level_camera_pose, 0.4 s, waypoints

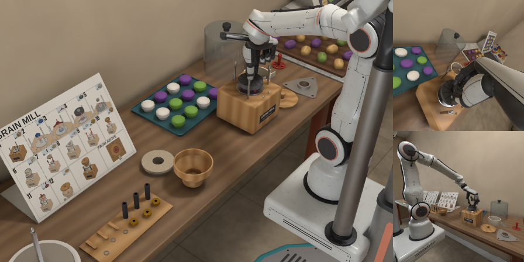R 204 1080 1651, 0 100 -1, 16 1 99, 20, tips 22 45 177, 34 87 179, 9 88 178, -14 57 94, -30 56 85. Base. Camera 1275, 1 63 78, 100 -1 0
R551770663500600499516501599020t500500500i500500500m500500500r500500500l500500500 B500500500

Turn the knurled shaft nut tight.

R551770663500600499578501562002t502523492i498489496m500490496r500500494l501501495
